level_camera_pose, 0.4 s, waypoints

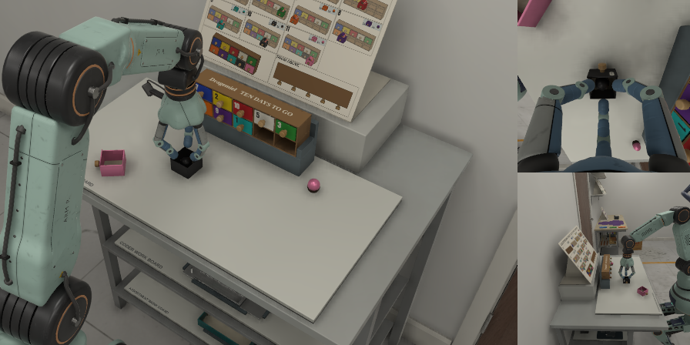R -126 868 952, 1 100 1, 92 -1 40, 31, tips 0 -24 146, 20 12 146, -20 11 147. Base. Camera 1732, 2 70 72, 100 -3 0
R469717488501600501592499540031t500500500i500500500m500500500 B500500500

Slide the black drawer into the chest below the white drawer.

R466715490511599494599490509033m499501500
